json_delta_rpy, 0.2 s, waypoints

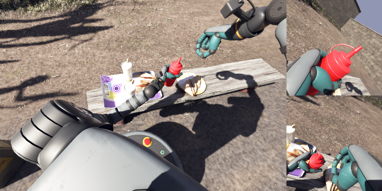R 527 28 528, -11 16 -98, 81 59 1, 0, tips 17 39 106, 20 50 108, 7 45 66, -10 42 59, -22 41 53. L 554 75 393, 69 -72 -11, -73 -69 -5, 23, tips 16 -23 122, 20 -65 124, 5 -58 124, -12 -65 121, -27 -81 109. Camera 111 36 785, 43 27 -86, 53 -85 0

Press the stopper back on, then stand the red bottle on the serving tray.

{"right": {"position": {"x": -10.3, "y": -39.7, "z": 5.1}, "rotation": {"roll": 6.5, "pitch": 3.9, "yaw": -4.8}, "thumb": {"thumb_x": 0.9, "thumb_y": 2.8, "thumb_z": -1.3}, "index": {"index_x": 0.4, "index_y": -2.1, "index_z": -1.4}, "middle": {"middle_x": 0.0, "middle_y": 0.0, "middle_z": -0.1}, "ring": {"ring_x": -0.2, "ring_y": 0.2, "ring_z": -0.2}, "little": {"little_x": 0.5, "little_y": 0.0, "little_z": -0.1}}, "left": {"position": {"x": -8.2, "y": 38.6, "z": 30.4}, "rotation": {"roll": 0.0, "pitch": 0.1, "yaw": 3.5}, "grip": 0.09, "thumb": {"thumb_x": 1.4, "thumb_y": -32.0, "thumb_z": -10.0}, "index": {"index_x": 0.1, "index_y": 21.5, "index_z": -7.1}, "middle": {"middle_x": 0.1, "middle_y": 5.6, "middle_z": -2.5}, "ring": {"ring_x": 0.3, "ring_y": 4.8, "ring_z": -1.4}, "little": {"little_x": 0.0, "little_y": 1.3, "little_z": 0.2}}}
